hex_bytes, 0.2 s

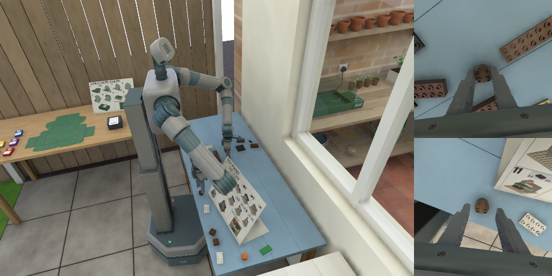R -127 1301 1180, 0 100 0, 49 0 -87, 49. L 72 1336 1507, 0 100 0, -16 0 -99, 30. Base. Camera 1358, -4 60 80, 100 7 0

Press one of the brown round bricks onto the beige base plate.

8008008008008008009D87398997098007FC770FFF800800800
